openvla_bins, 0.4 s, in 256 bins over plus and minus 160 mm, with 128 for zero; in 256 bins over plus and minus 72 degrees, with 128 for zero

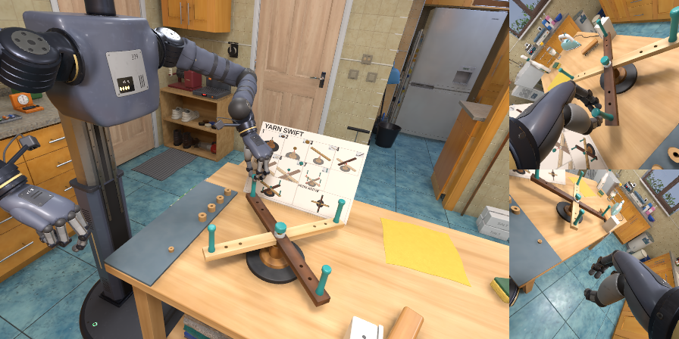R -374 144 545, -8 87 49, 100 9 -1, 29, tips 15 25 124, 23 68 126, 6 69 126, -10 41 66, -22 39 59. L 0 20 905, -9 87 49, -73 -40 56, 12, tips 15 -32 124, 25 -58 125, 6 -60 125, -10 -42 56, -22 -42 51. Base. Camera 648, 8 -86 -50

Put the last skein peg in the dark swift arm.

128 128 128 128 128 128 77 128 128 128 128 128 128 128 128 128 128 128 128 128 128 128 128 128 128 128 128 128 33 126 142 133 130 121 130 128 119 131 128 128 128 128 128 128 128 128 128
